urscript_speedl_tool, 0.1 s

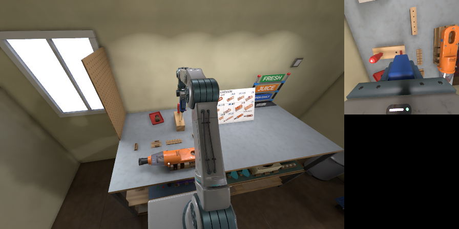R 77 480 682, 5 100 0, 10 -1 -99, 42. Base. Head -10 40. Camera 1528, 0 65 76, 100 0 0

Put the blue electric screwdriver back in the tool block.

speedl(in_tool([-0.038, -0.093, 0.063, 0.00, -0.02, 0.05]), a=5)
rq_move(181)
set_base([0.000, 0.000, 0.00])
set_head([0.00, 0.00])
